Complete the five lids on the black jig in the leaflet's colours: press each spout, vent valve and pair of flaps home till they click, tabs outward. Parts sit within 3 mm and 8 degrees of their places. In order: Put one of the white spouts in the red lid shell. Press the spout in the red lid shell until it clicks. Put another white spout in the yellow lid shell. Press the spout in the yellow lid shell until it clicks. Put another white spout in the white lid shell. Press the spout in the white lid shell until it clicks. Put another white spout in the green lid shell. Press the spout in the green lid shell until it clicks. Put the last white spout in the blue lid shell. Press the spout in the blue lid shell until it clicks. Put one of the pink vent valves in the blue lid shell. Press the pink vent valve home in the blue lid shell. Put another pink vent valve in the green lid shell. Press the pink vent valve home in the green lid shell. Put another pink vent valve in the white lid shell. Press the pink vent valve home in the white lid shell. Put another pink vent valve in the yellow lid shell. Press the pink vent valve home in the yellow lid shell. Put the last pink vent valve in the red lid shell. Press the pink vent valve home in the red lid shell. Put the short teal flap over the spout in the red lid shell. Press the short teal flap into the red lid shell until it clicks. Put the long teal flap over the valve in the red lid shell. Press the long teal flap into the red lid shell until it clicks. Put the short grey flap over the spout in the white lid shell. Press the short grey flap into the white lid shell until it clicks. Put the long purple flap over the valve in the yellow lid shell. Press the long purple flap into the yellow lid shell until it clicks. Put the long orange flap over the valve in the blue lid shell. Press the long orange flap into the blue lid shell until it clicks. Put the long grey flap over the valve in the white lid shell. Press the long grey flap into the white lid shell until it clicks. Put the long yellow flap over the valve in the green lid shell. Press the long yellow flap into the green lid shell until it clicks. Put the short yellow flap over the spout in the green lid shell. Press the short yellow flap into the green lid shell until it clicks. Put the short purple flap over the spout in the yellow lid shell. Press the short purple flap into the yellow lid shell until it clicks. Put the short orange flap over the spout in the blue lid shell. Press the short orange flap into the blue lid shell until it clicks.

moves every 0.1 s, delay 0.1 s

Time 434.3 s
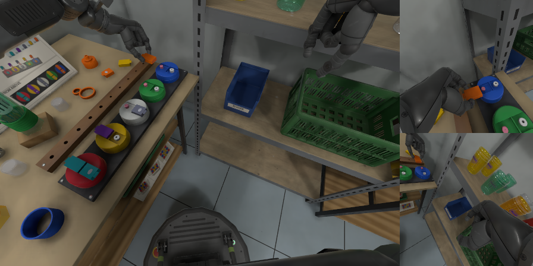C560 R553547316500600500489500599024t515520624i515574626m506543574r490540566l479539559e623538277 L454589379537591482459499409013t516473624i515435625m507456563r490457556l478458551e407543291

Lt500491498i501509498m500499499
Lt500495499i501505499m500499500
Lm500500501r500500501
Lm500501502r500501501l501501501
hold
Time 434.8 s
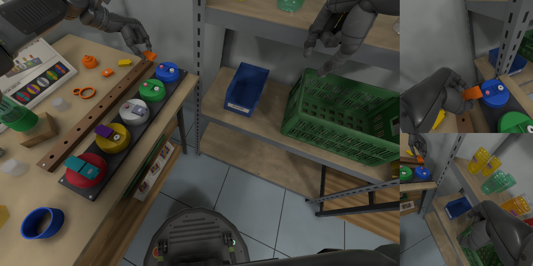C560 R553547316500600500489500599024t515520624i515574626m506543574r490540566l479539559e623538277 L454589381538591483460500409014t516473624i516434626m507455564r490457557l478458551e408543292

L499498499
L498498498
hold
hold
hold
L505499496
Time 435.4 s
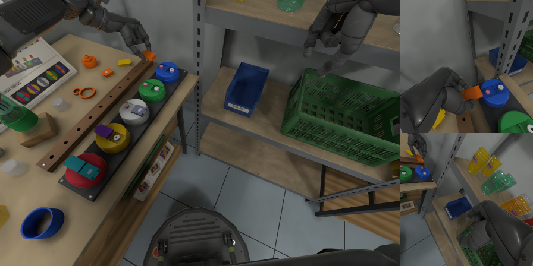C560 R553547316500600500489500599024t515520624i515574626m506543574r490540566l479539559e623538277 L453589381538591483460500409014t516474624i516434626m507456564r490458557l479459552e407543292

L511500493
L518501490500499499500
L521501489500498499500
L519501490
L513501493
